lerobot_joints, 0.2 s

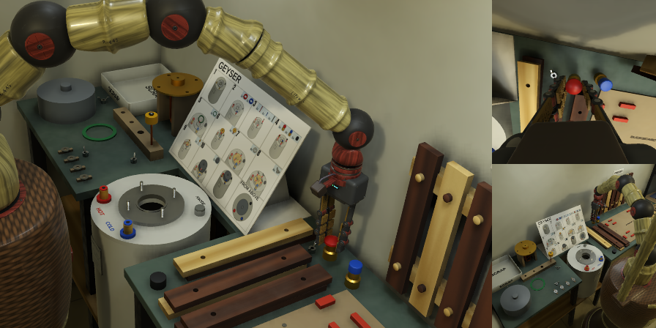R joints 20 45 24 58 0 53 -40, 727 -259 79, 0 0 -100, 33 -95 0, 34. Torso joints 266. Base. Camera 5 -1181 986, 40 75 -54, 90 -43 7
{"j1.pos": 20.4, "j2.pos": 45.0, "j3.pos": 23.8, "j4.pos": 58.2, "j5.pos": 0.1, "j6.pos": 52.9, "j7.pos": -39.5, "grip.pos": 26, "t1.pos": 266.3, "forward.pos": 0.0, "left.pos": 0.0, "turn_left.pos": 0.0}

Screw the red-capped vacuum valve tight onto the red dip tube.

{"j1.pos": 19.2, "j2.pos": 37.8, "j3.pos": 26.3, "j4.pos": 64.8, "j5.pos": 0.0, "j6.pos": 51.0, "j7.pos": -54.3, "grip.pos": 21, "t1.pos": 266.4, "forward.pos": 0.1, "left.pos": 0.0, "turn_left.pos": 0.0}
